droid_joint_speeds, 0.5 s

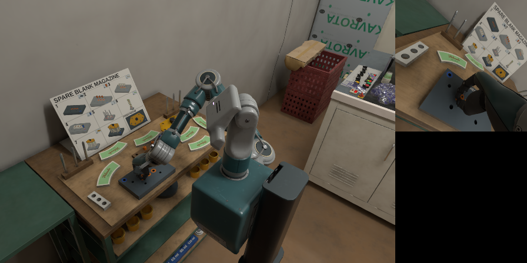R joints 111 24 -120 128 55 -74 113, 450 1 48, 2 -2 -100, 100 -2 2, 2, tips 12 40 123, 23 49 122, 8 64 126, -10 43 56, -22 41 50. Torso joints 634. Base. Camera -206 537 936, 47 -64 -61, -78 -62 5

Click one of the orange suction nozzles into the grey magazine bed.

[0.04, 0.02, 0.03, 0.01, 0.06, -0.01, -0.04, 0.91, -0.007, -0.051, 0.019, 0.002, 0.014, 0.004, 0.006, 0.037, 0.011, 0.000, 0.000, 0.000, 0.000, 0.000, 0.000, 0.000, 0.000, 0.000, 0.000]
